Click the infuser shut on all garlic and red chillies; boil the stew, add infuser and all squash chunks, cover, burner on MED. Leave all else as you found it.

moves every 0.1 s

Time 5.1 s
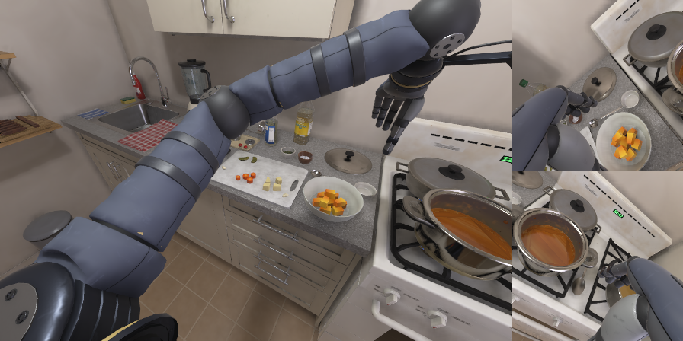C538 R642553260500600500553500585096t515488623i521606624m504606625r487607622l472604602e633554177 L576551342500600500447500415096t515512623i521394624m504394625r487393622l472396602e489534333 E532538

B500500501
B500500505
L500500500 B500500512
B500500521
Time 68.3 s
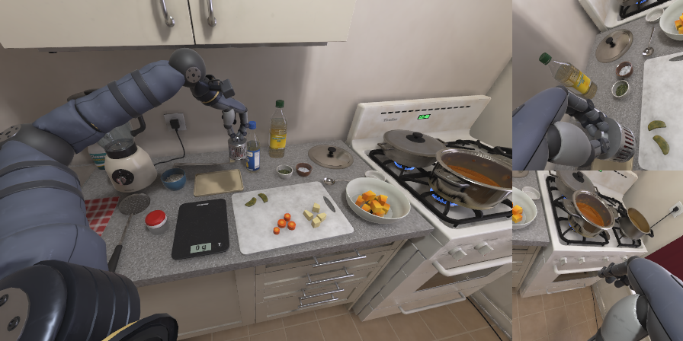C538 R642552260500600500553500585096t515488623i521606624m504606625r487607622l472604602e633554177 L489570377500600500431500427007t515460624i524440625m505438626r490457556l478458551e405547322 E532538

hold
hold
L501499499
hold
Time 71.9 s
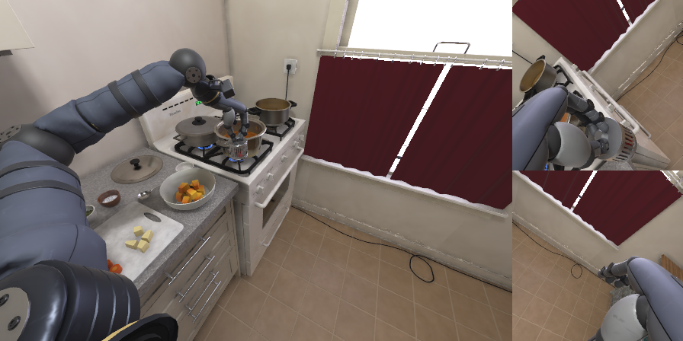C538 R642552260500600500553500585096t515488623i521606624m504606625r487607622l472604602e631554174 L489570377500600500431500427007t514461624i524441625m507437625r490457556l478458551e404547320 E532538

B557501509
B561501507
B565502507
B568502506
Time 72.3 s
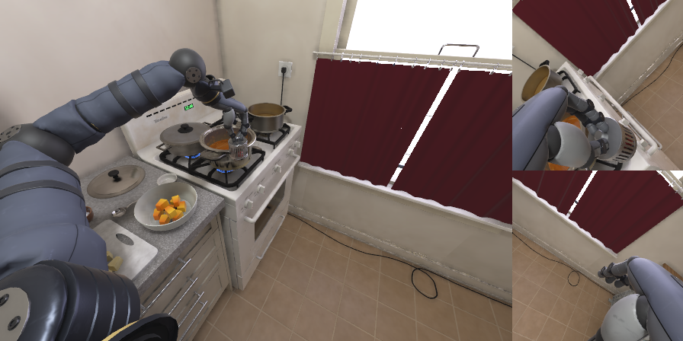C538 R642553260500600500553500585096t515488623i521606624m504606625r487607622l472604602e631554174 L489569377500600500431500427007t514461624i524441625m507437625r490457556l478458551e403547320 E532538

B569502504
B569502502
B569502502
B567502500
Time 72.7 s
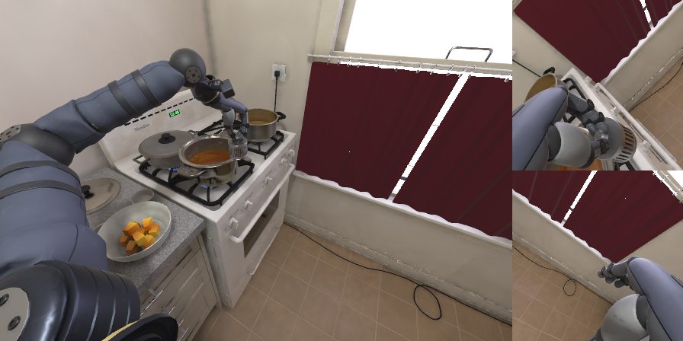C538 R642552260500600500553500585096t515488623i521606624m504606625r487607622l472604602e631554174 L489570377500600500431500427007t514461624i524441625m507437625r490457556l478458551e404547319 E532538

R500500499 B564502499
B560501497
B555501497
B549501498
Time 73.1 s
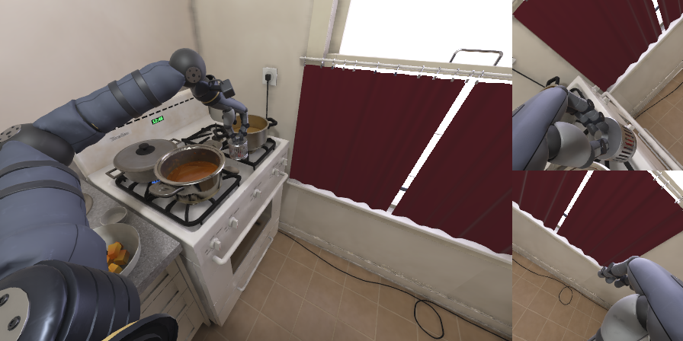C539 R642553260500600500553500585096t515488623i521606624m504606625r487607622l472604602e631554174 L489570376500600499431500427007t514461624i524441625m507437625r490457556l478458551e404547320 E532538

B543501498
B535501497
B527501498
Lt503481493i498508497m499510496 B519501498
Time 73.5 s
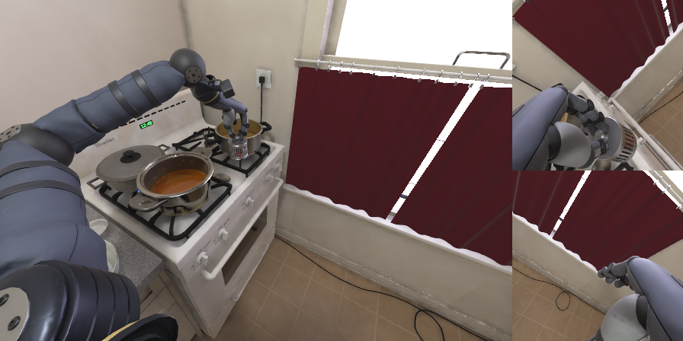C539 R642553260500600500553500585096t515488623i521606624m504606625r487607622l472604602e632554175 L489570376500600499431500427007t514461624i524441625m507437625r490457556l478458551e404547321 E532538

B511501498
B504501501
B501501511
B503501524
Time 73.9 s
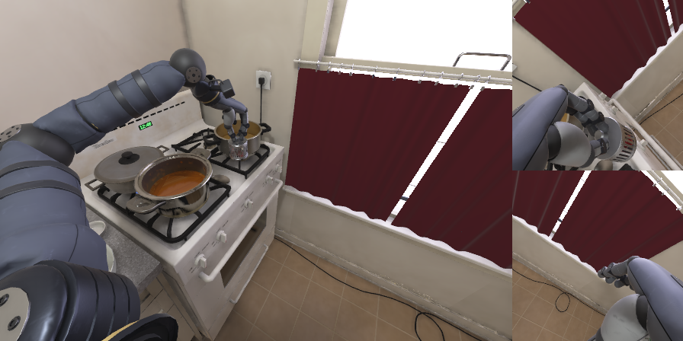C538 R642553260500600500553500585096t515488623i521606624m504606625r487607622l472604602e632554176 L489569377500600500431500427007t515460624i523440625m506437625r490457556l478458551e406547324 E532538

L498500500 B506501536
R499500505 L498501503 B508501545
B509501554
B510502561
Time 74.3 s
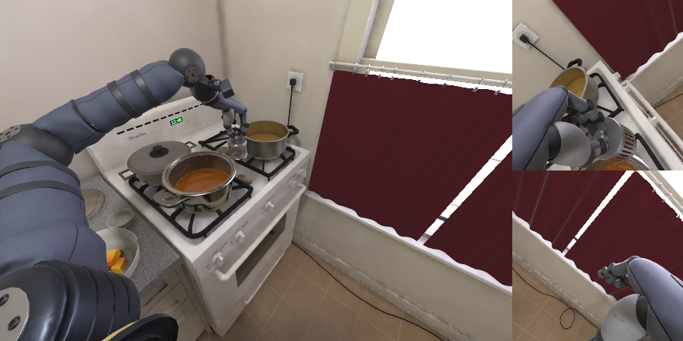C539 R642553261500600500553500585096t515488623i521606624m504606625r487607622l472604602e631554173 L488570377500600499431500427007t515460624i523440625m506437625r490457556l478458551e407547324 E532538

L498499498 B512502567
B513502571
R499500501 B513502573
B512502574
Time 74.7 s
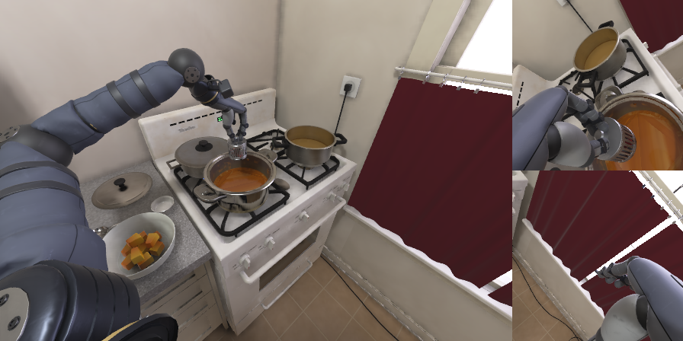C539 R642553261500600500553500585096t515488623i521606624m504606625r487607622l472604602e633554177 L488570376500600499431500427007t515460624i523440625m506437625r490457556l478458551e405547322 E532538

B512502573
L499499499 B512502570
B511502565
B510502559
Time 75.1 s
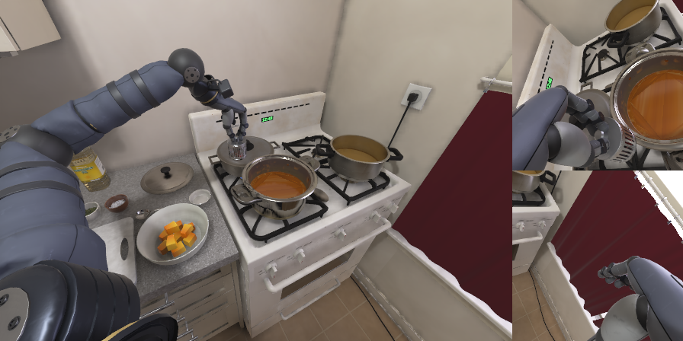C539 R642552261500600500553500585096t515488623i521606624m504606625r487607622l472604602e633554177 L488570376501600499431500427007t515460624i523440625m506437625r490457556l478458551e405547322 E532538

B509502551
L501499499 B507502541
B504502531
R501500497 B502501521
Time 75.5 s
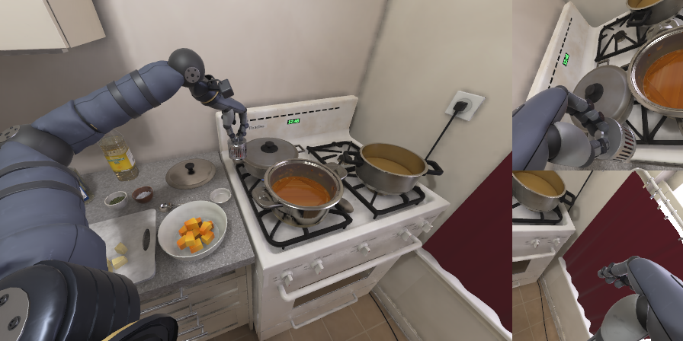C539 R642552261500600500553500585096t515488623i521606624m504606625r487607622l472604602e633554176 L488570376501600499431500427007t515460624i523440625m506437625r490457556l478458551e406547322 E532538

L501499498
R500500497 L502499499
hold
hold
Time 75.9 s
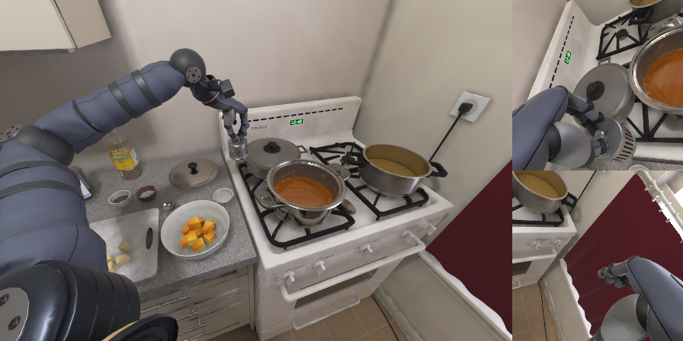C538 R642553260500600500553500585096t515488623i521606624m504606625r487607622l472604602e633554177 L489570377500600500431500427007t515460624i523440625m506437625r490457556l478458551e405547323 E532538

hold
R500499500
hold
hold
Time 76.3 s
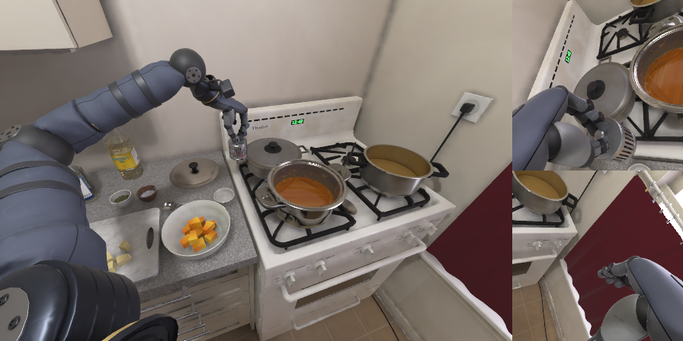C538 R642552260500600500553500585096t515488623i521606624m504606625r487607622l472604602e633554177 L489570377500600500431500427007t515460624i523440625m506437625r490457556l478458551e406547322 E532538

hold
hold
Ri501500500r500492501l500499501
Ri502500500m501500500r500462496l502480507
Rm502500500r502438471l505448498
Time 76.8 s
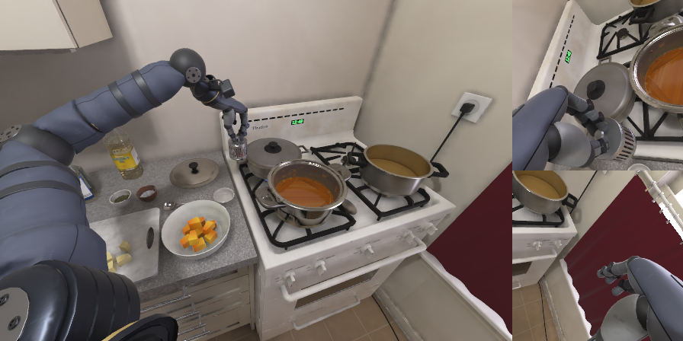C538 R642552260500600500553500585096t515488623i523605624m505606625r487579621l473591608e633554177 L489570377500600500431500427007t515460624i523440625m506437625r490457556l478458551e405547322 E532538

Ri502500500m502500500r502448450l507438471
Rr503476452l505460452
Rr501496474
hold
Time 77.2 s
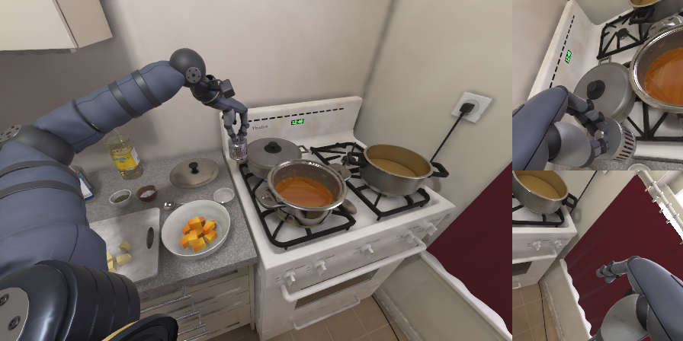C538 R642552260500600500553500585096t515488623i524605624m506606625r490540568l478538563e633554177 L489570377500600500431500427007t515460624i523440625m506437625r490457556l478458551e405547322 E532538

Rr500500498l501500498
R499501507502497498500t500508501i500489501m500492500r500500499l500501498
R499503521506491494500t500512501i500485501m500488500l500501498
R498505530508487491500t500513501i500487500m500488500
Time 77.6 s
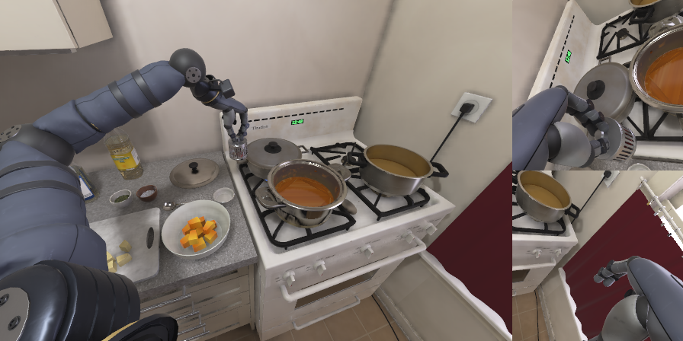C538 R642553267506600506545492589082t515497624i524592626m506597625r490540566l478539560e633555178 L489570377500600500431500427007t515460624i523440625m506437625r490457556l478458551e405547323 E532538

R498505532509486491500t500512500i500489500m500488500
R497506532509486491500t500513500i500488500m500488500
R496507530509487491500t500512500i500488500m500488500
R493510529509487491500t500512500i500488500m500488500
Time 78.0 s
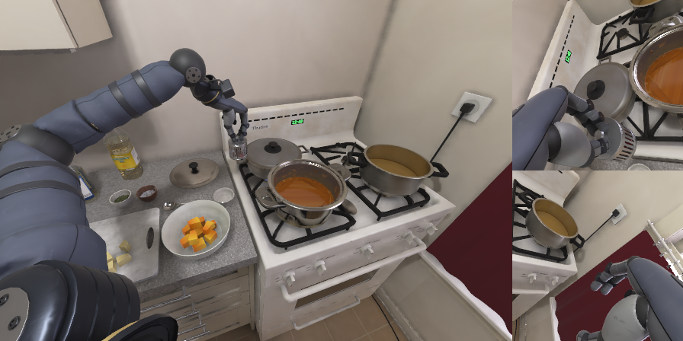C538 R641556281517596521524476594053t515512624i524578625m506582625r490540566l478539560e634558180 L489570377500600500431500427007t515460624i523440625m506437625r490457556l478458551e405547322 E532538

R491512529510486491500t500510500i500495500m500488500
R488515529510486491500t500508500i500496500m500495500 Lt501482493
R486516528509486491500t500502500m500496500
R484518526509486491500t500499500m500499500
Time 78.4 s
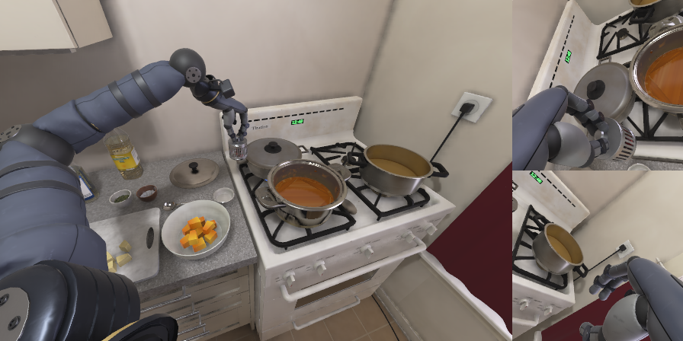C538 R636562294523590538499462592037t515520624i524572625m506573625r490540566l478539560e634562182 L489570377500600500431500427007t514460624i523441625m506437625r490457556l478458551e405547322 E532538

R482520524510486491500t500505499i499495499m500495499r500500499l501500499
R479523522510486491500t500502500i500499500m500499500r500500499
R475526520509486491500t500506499i500498499m500497499l500500499
R472528518509486491500t500499500i500502500m500501500r500500501l500500501
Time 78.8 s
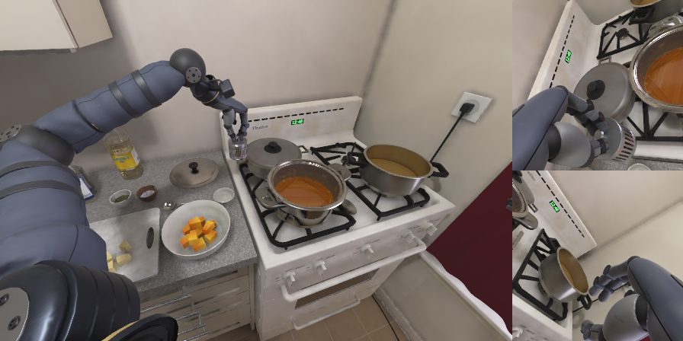C538 R626573305526580555474451583031t515524624i524570625m506570625r490540565l479539559e633567183 L489570377500600500431500427007t514460624i523441625m506437625r490457556l478458551e405547322 E532538

R470530517509486491500r500500501l500500501e499512502
R469531515509487491500i500502501
R467531512509487491500
R465533508509486491500
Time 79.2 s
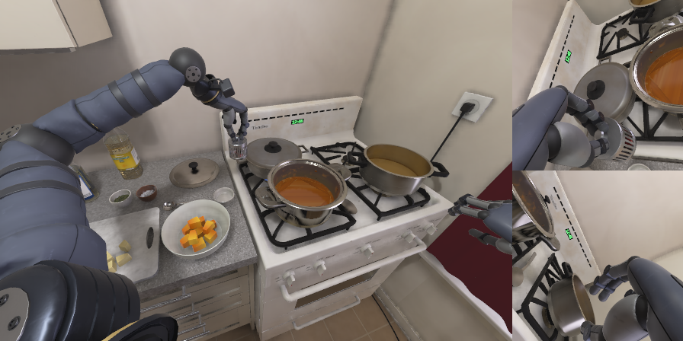C538 R612586311523568570451446569034t515522624i524572626m506571625r490540566l479539560e633574185 L489569377500600500431500427007t514460624i523441625m506437625r490457556l478458551e406547322 E532538

R462535504509486491500
R461536502509486492500
R460536501508486492500
R461535500508487491500
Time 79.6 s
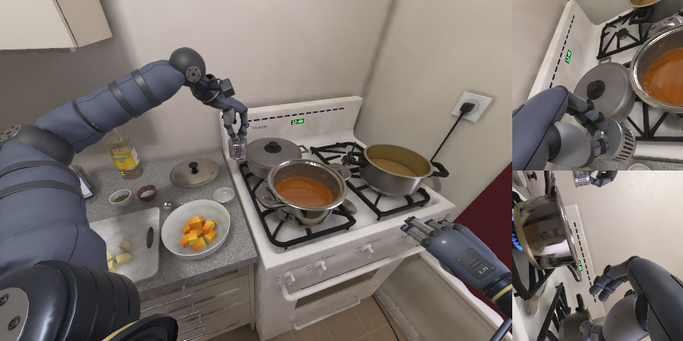C538 R594601313516555582431447549034t515522624i524572626m506571625r490540566l479539560e630583187 L489569377500600500431500427007t514460624i523441625m506437625r490457556l478458551e405547322 E532538

R461536498509487491500
R461536496509487492500
R462536493508487492500
R463537491507487492500
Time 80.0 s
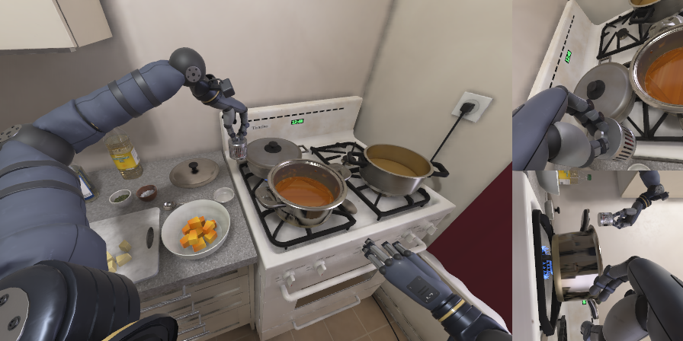C538 R577617311505542590417452527034t515522624i524572626m506571625r490540566l479539560e627592190 L489569377500600500431500427007t514460624i523441625m506437625r490457556l478458551e406547322 E532538

R463537490508487492500
R463537490508487492500
R464537490508487491500
R465537489508487491500
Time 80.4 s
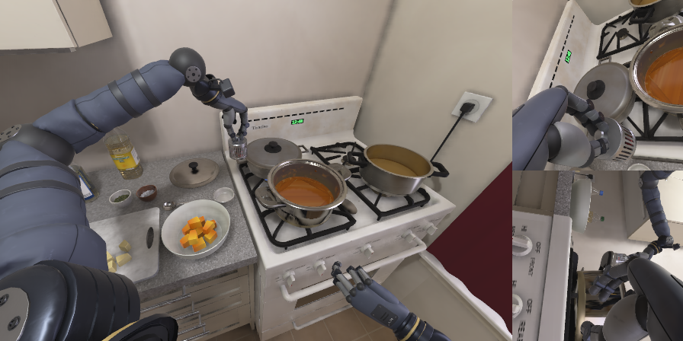C538 R560633307492531595408462504034t515522624i524572626m506571625r490540566l479539560e624599195 L489569377500600500431500427007t514460624i523441625m506437625r490457556l478458551e406547322 E532538

R467538486507487492500e492512515
R468539485507487492500e491512515
R468539485508488492500e489514515
R468540485508488491500e488516516
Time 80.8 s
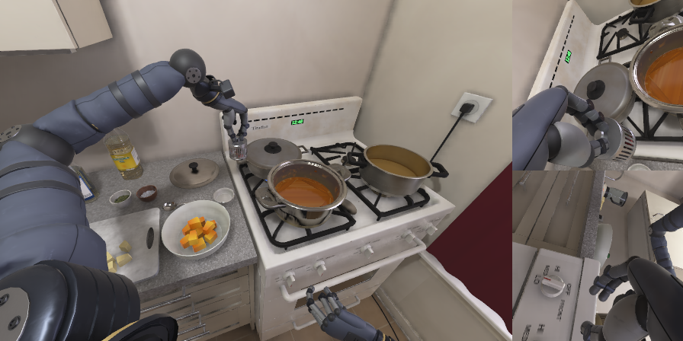C538 R545650301477521595405474483034t515522624i524572626m506571625r490540566l479539560e619606201 L489570377500600500431500427007t514460624i523441625m506437625r490457556l478458551e405547322 E532538

R469539485507487491500e487516516
R476530488505490494500e489512513
R489514494502495497500e495505506 Lt503481492
Re499500502
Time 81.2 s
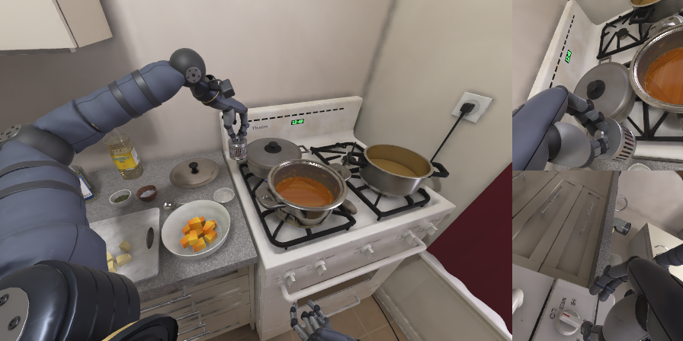C539 R537660297467517593406483470034t515522624i524572626m506571625r490540566l479539560e615611206 L489570377500600500431500427007t514460624i523440625m506437625r490457556l478458551e406547322 E532538

hold
R500499500
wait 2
R500499501
hold
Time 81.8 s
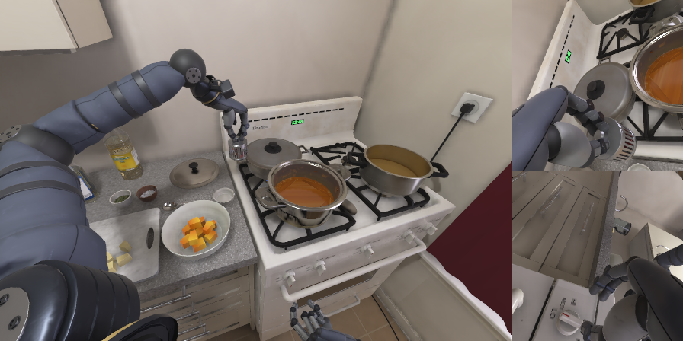C538 R537660297467518593406483470034t515522624i524572626m506571625r490540566l479539560e615611206 L489570377500600500431500427007t515460624i523440625m506437625r490457556l478458551e405547322 E532538

hold
hold
R497502511
R493504522501500500500
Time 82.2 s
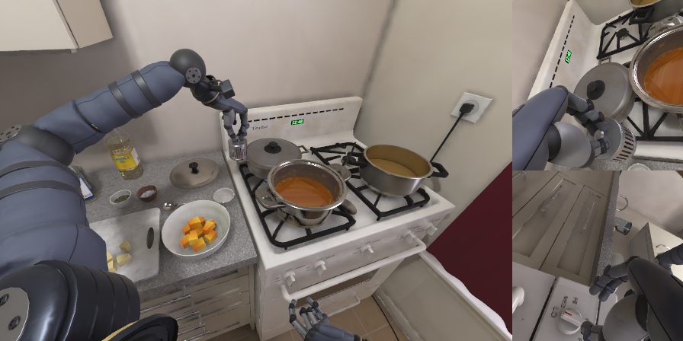C538 R535660300467517593406483470034t515522624i524572626m506571625r490540566l479539560e614611208 L489570377500600500431500427007t515460624i523440625m506437625r490457556l478458551e405547323 E532538

R492504525
R493504523
R495504518
R496503513
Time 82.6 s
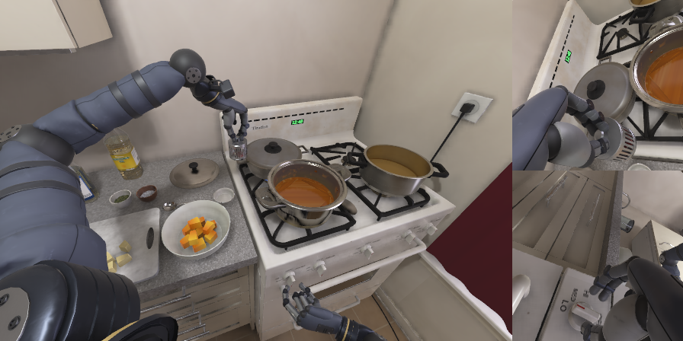C539 R533662309467517593406483470034t515522624i524572626m506571625r490540566l479539560e610614216 L489570377500600500431500427007t515460624i523440625m506437625r490457556l478458551e405547322 E532538

R496502512
R495501511
R497501507
hold
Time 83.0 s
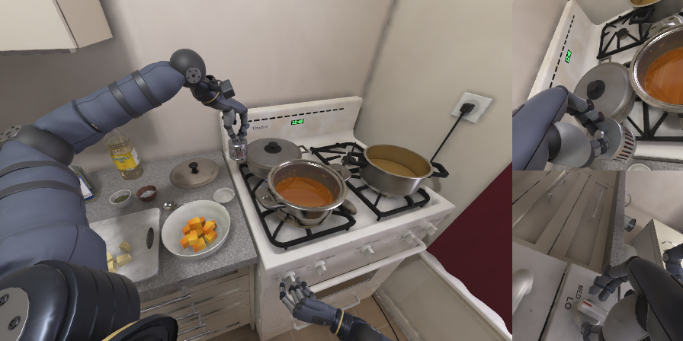C539 R531663313467517593406483470034t515522624i524572626m506571625r490540566l479539560e607615220 L489570377500600500431500427007t515460624i523440625m506437625r490457556l478458551e405547322 E532538

hold
Rt500503501i500495500m500497501
Rt500504501i500494500m500496501
Rt500505500i500494500m500495500
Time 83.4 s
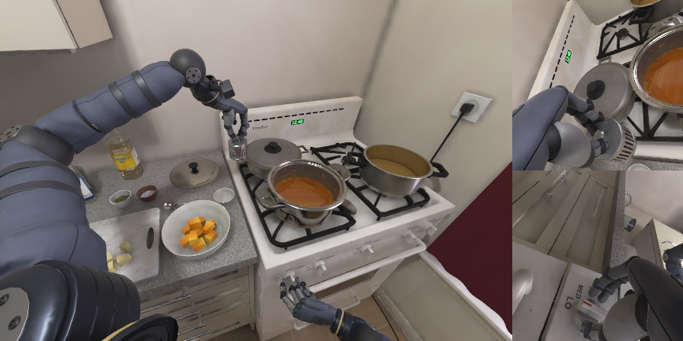C538 R531663313467517593406483470028t515525625i524567626m506568626r490540566l479539560e607615220 L489570377500600500431500427007t515460624i523440625m506437625r490457556l478458551e405547322 E532538

Rt500506500i500494500m500494500
Rt500506500i500494500m500494500
Rt500505500i500494500m500495500
Rt500505500i500494500m500494500
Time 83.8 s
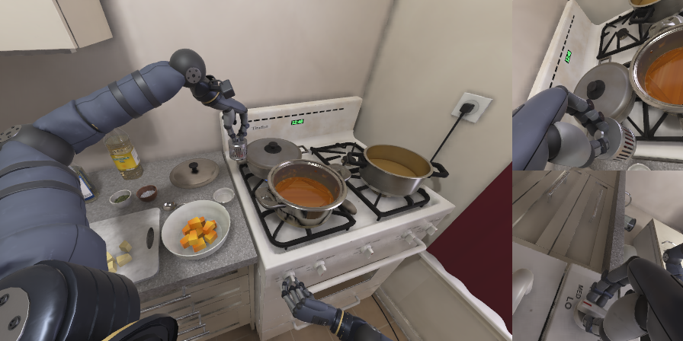C538 R531663313467517593406483470014t515532625i524560626m506561626r490540566l479539560e607615220 L489570377500600500431500427007t515460624i523440625m506437625r490457556l478458551e405547322 E532538

Rt500505500i500494500m500494500 Lt502482493i498509497
Rt500505500i500493500m500494500
Rt500501499i500498499m500494499
Rt500505498i499496498m500498498r500500499l500500499
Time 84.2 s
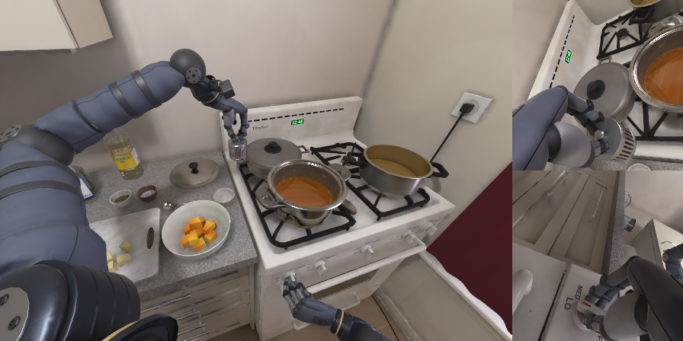C538 R531663313467517593406483470008t515533625i524557626m506556626r490540566l479539560e607615220 L489570377500600500431500427007t515460624i523440625m506437625r490457556l478458551e406547322 E532538

Rt501510496i499495497m500497497r500500497l500500497
Rt501511497l501500497
Rm500496498r500500497
Ri498494498r500500497l501501497
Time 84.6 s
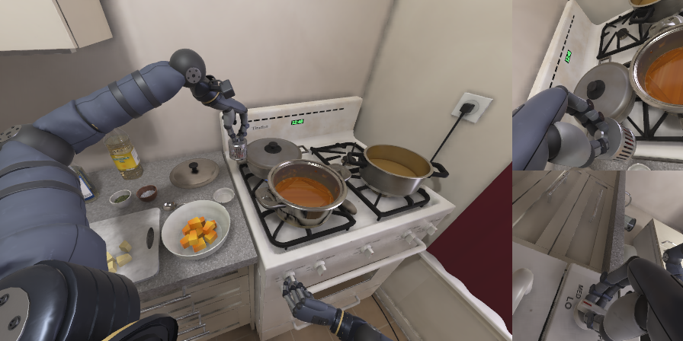C538 R531663313467517593406483470007t515535624i524557626m506557625r490540563l479539557e607615220 L489570377500600500431500427007t515460624i523440625m506437625r490457556l478458551e405547322 E532538

Rr500500497
Rr500500497l500500498
Rr500500497l500500498
hold
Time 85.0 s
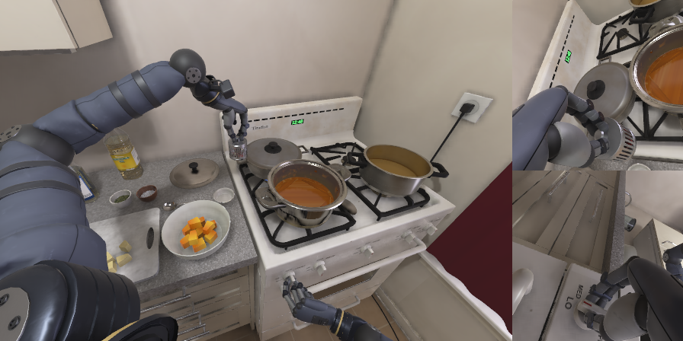C538 R531663313467517593406483470007t515535624i524557626m506557625r490540559l479540554e607615220 L489570377500600500431500427007t515460624i523440625m506437625r490457556l478458551e405547322 E532538

R501500499r500501498l500501498
R501501498
hold
Rr499501499l500501499
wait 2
R502501499498500507500r500501499
R502501499495500515500
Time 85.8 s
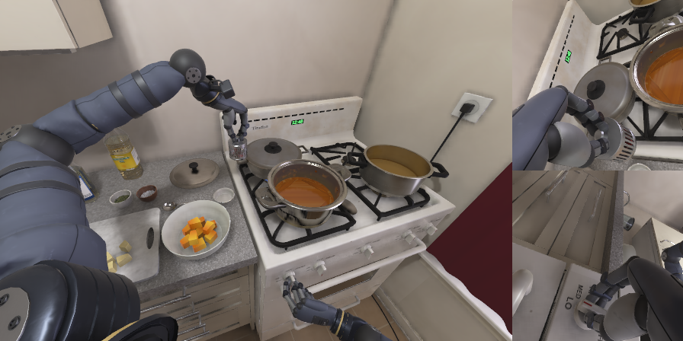C539 R531663313466516593407479470007t515535624i524557626m507558625r490542557l478542551e607615220 L489570377501600500431500427007t515460624i523440625m506437625r490457556l478458551e406547322 E532538

R502500499494501518500
R501500499494501518500
R501500499494500518500
R502500499495500518500
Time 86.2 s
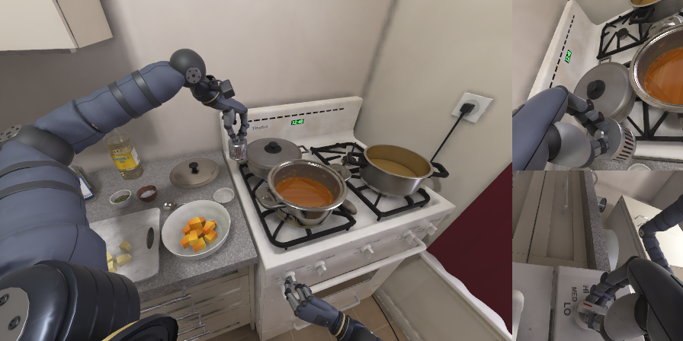C539 R531663313462515591416452474007t514535624i524556626m507558626r490542556l478542551e602619221 L489570377500600500431500427007t515460624i523440625m506437625r490457556l478458551e406547322 E532538

R502501499495500518500
R501501499494500518500t503508497m499493497r500501499e488507504
R501500499494500518500
R502501499495500518500
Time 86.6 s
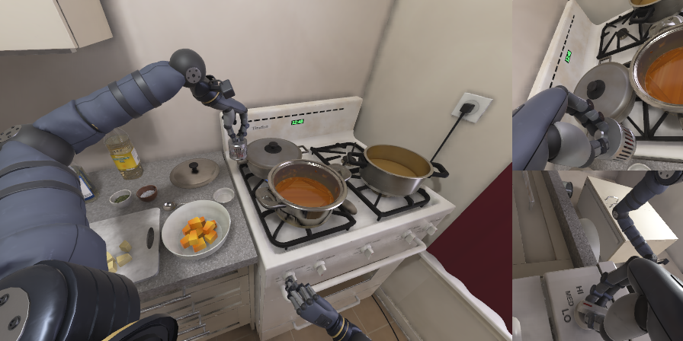C539 R531663313458512590433429478007t514535624i524556626m506558626r490543556l478542551e597623222 L489570377501600500431500427007t515460624i523440625m506437625r490457556l478458551e406547322 E532538

R502501499495501518500
R501501499494501518500
R501501499494500518500 Lt501482493
R502501499494500518500
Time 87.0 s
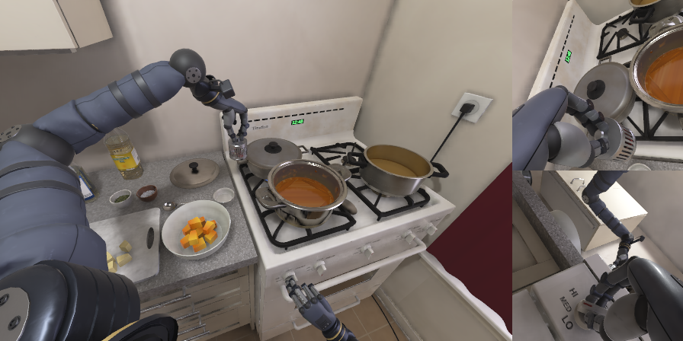C538 R531663313456508589454412485007t515535624i524556626m506558626r490543556l478542551e589626223 L489570377501600500431500427007t514460624i523440625m506437625r490457556l478458551e406547322 E532538

R501501499494500518500
R501501499494500517500
R501501499494500517500
R501501499494500518500
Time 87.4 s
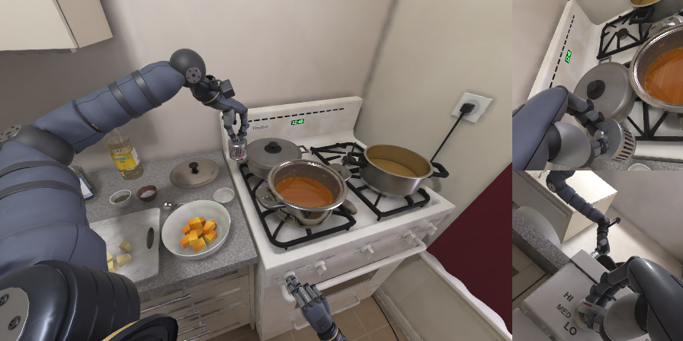C538 R531663313454503589479402493007t515535624i524556626m506558626r490543556l478542551e582629224 L489570377501600500431500427007t514460624i523441625m506437625r490457556l478458551e406547322 E532538

R501501499494501518500
R501501499495501517500
R501501499497500510500
hold
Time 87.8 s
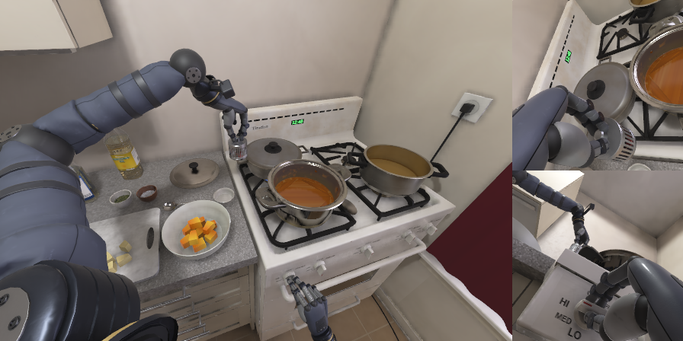C538 R532663313454499589502400500007t515535624i524557626m506557625r490543556l478542551e576632224 L489570377501600500431500427007t514460624i523441625m506437625r490457556l478458551e406547322 E532538

hold
Rt502506499i500496499m500496499
Rt501502500i500499500m500499500
Rt500499500i500501500m500501500
Rt500498499i499502499m500502499
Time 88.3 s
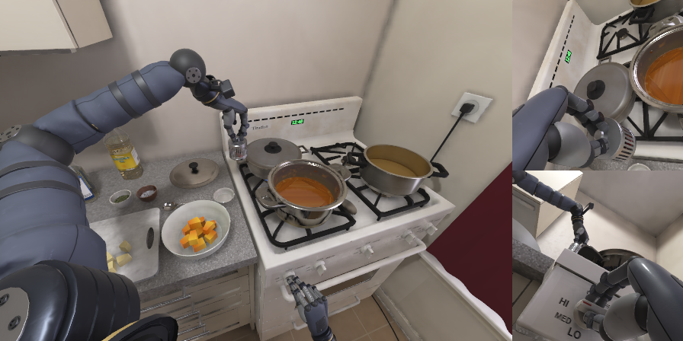C538 R532663313454499589502400500009t516534624i524558626m506559626r490543556l478542551e576632224 L489570377500600500431500427007t514460624i523441625m506437625r490457556l478458551e405547322 E532538

Rt500496499i499503499m500503499
Rt500495500i500504500m500504500
Rt500488501i500513500m500512500r500498504l500499501
Rt500491501i500511500r500499504l501498505
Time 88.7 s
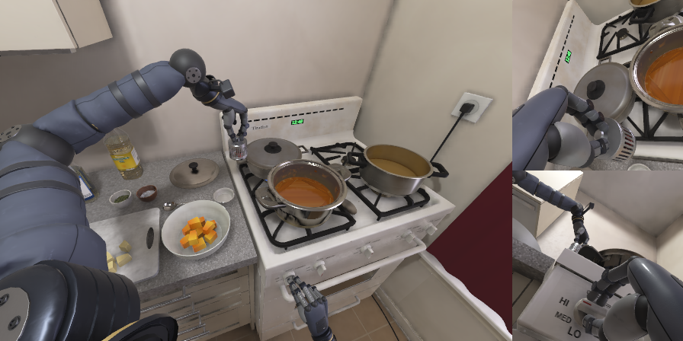C538 R532663313454499589502400500022t515528624i524564626m506565626r490542556l478541551e576632223 L489570377500600500431500427007t514460624i523441625m506437625r490457556l478458551e405547322 E532538

Rr500498507l500499504
Rm500502500l500499502
Rr500500503l500500502
Rr500500502
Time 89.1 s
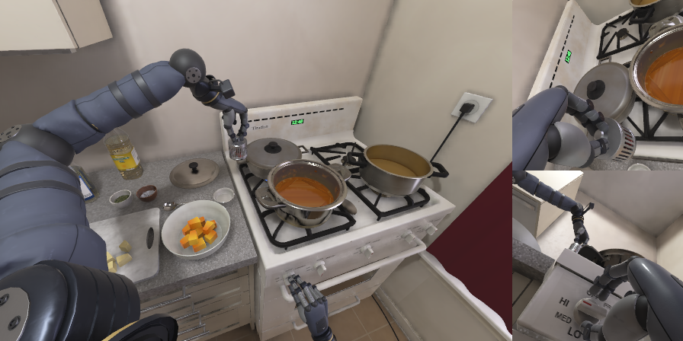C538 R532663313454499589502400500035t515522625i523572625m506572625r490541563l478540556e576632223 L489570377500600500431500427007t514460624i523441625m506437625r490457556l478458551e405547322 E532538

R501500498r500500502
R506500489r500500502l500500502
R511500479
R513500475500500501500r500500501e520499480
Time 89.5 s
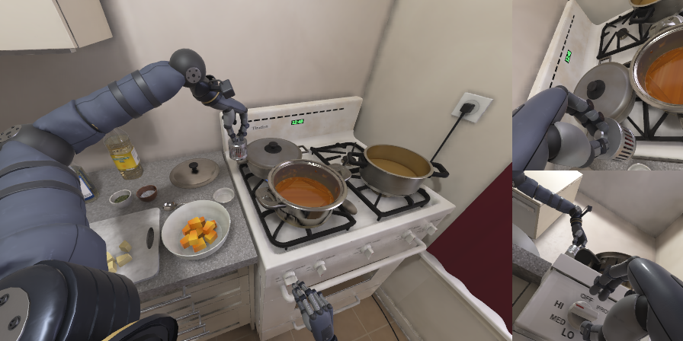C538 R536663306454499589502400500035t515522625i523572625m506572625r490541566l478540558e582631217 L489570377500600499431500427007t514460624i523441625m506437625r490457556l478458551e405547322 E532538

R512500476l501500501e518498482
R507500485e510498489
R502500495500500500500e502499497
Rl500499501
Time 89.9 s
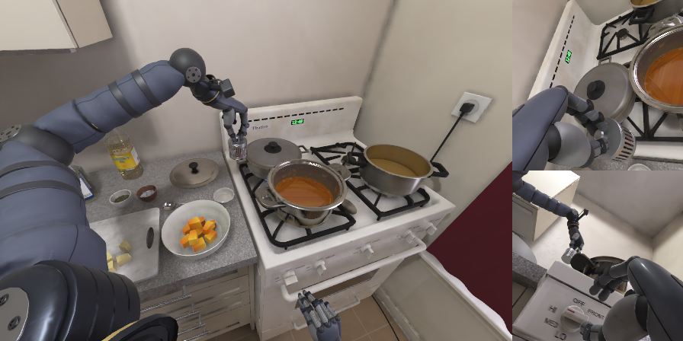C538 R537663302454499589502400500035t515522625i523572625m506572625r490540566l479540559e585631214 L489570377500600500431500427007t514460624i523441625m506437625r490457556l478458551e405547322 E532538

hold
hold
hold
hold
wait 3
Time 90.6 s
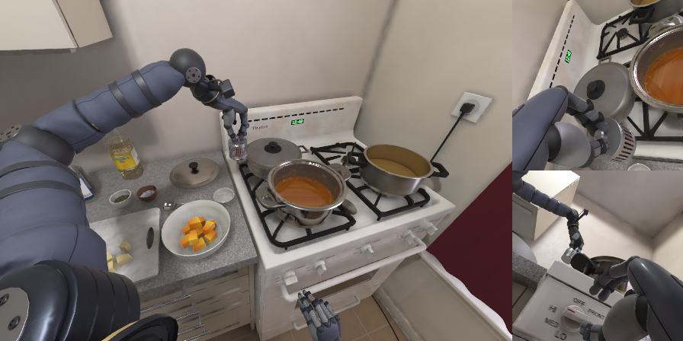C538 R537663302454499589502400500035t515522625i523572625m506572625r490540566l479539560e584631214 L489570377500600500431500427007t514460624i523441625m506437625r490457556l478458551e405547322 E532538

hold
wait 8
Lt502481493m500509497
hold
hold
